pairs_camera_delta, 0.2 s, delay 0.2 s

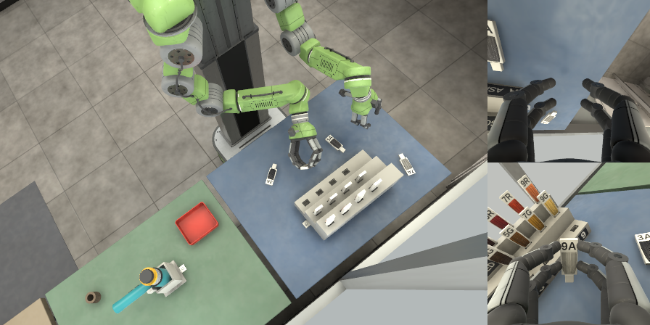R 226 6 1218, 17 98 8, -82 9 57, 22, tips 19 -18 146, 18 20 146, -18 19 146, -18 -19 146. L 459 -170 1262, 43 36 83, 55 -83 7, 40, tips 19 28 146, 18 -28 147, -18 -28 147, -18 28 146. Base. Camera 1257, -13 -34 -93

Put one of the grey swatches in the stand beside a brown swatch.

R: position x=-9 y=+40 z=-24 rotation rx=-13.9 ry=-9.4 rz=-7.5 grip=-14 thumb thumb_x=+0 thumb_y=+17 thumb_z=-7 index index_x=+0 index_y=-24 index_z=-10 middle middle_x=+0 middle_y=-24 middle_z=-11 ring ring_x=+0 ring_y=+24 ring_z=-11 | L: position x=-84 y=+53 z=+11 rotation rx=+3.7 ry=-8.4 rz=+10.4 grip=-1 thumb thumb_x=+0 thumb_y=+0 thumb_z=+0 index index_x=+0 index_y=+0 index_z=+0 middle middle_x=+0 middle_y=+0 middle_z=+0 ring ring_x=+0 ring_y=+0 ring_z=+0 | base forward=+0 left=+0 turn_left=+0.0
